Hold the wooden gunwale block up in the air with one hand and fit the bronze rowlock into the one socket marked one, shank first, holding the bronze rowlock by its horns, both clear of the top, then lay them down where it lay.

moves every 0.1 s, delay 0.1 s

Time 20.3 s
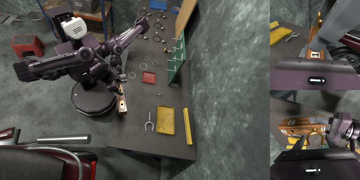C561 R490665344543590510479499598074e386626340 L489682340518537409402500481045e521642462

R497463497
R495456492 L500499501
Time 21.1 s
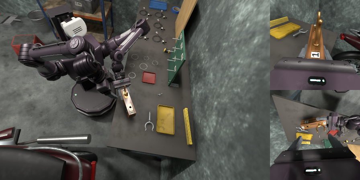C561 R483644330543590510479499598099e388618356 L500693339533536413407499464045e521641456

R498499501 L503515502499497499500
L501510501
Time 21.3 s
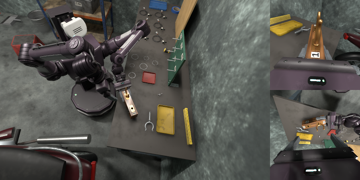C561 R482644330543590510479499598110e388618356 L502697339536536414408500461045e521642453

hold
L499499500
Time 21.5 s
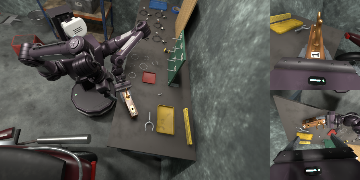C561 R482644330543590510479499598110e388618356 L502700339537536414408499461045e522642451

hold
hold
L498499501500500500519
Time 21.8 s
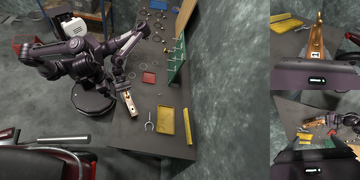C561 R482644330543590510479499598110e388618356 L502700339537536414408499461045e522642451

hold
hold
